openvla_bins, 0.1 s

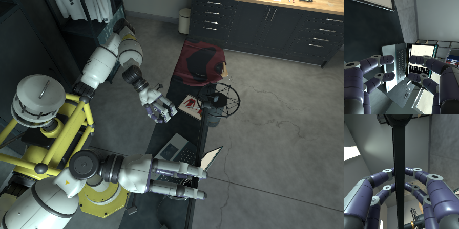R 78 216 634, 97 21 7, -15 36 92, 15, tips 30 -22 236, 29 19 235, -29 18 235, -29 -20 235. L -25 29 1248, 59 76 28, 51 -9 -86, 40, tips 29 33 211, 29 -33 210, -29 -32 210, -29 33 210. Camera 1247, 1 -55 -83

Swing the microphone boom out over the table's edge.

120 127 129 127 122 119 15 128 129 128 128 128 128 128 128 128 128 128 128 128 128 128 128 128 128 51 128 128 128 128 128 128 128 128 128 128 128 128
